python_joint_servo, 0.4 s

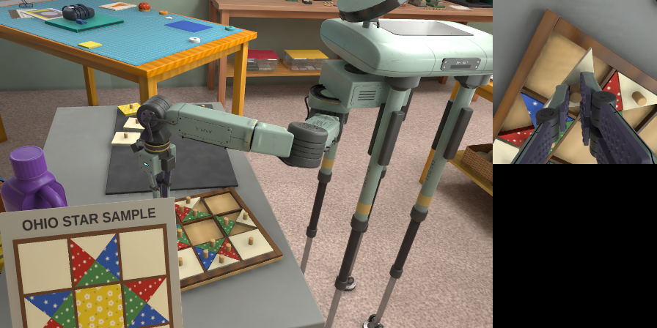R joints -60 105 87 88 75 93 19, 761 142 92, 0 -1 -100, -73 -68 0, 10. Torso joints 572. Base. Camera 798 1024 750, -25 -81 -53, -96 25 7
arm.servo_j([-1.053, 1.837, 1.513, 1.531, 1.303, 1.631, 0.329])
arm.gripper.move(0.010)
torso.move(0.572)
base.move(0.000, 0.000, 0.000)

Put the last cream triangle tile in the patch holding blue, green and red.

arm.servo_j([-1.087, 1.816, 1.546, 1.339, 1.334, 1.649, 0.482])
arm.gripper.move(0.000)
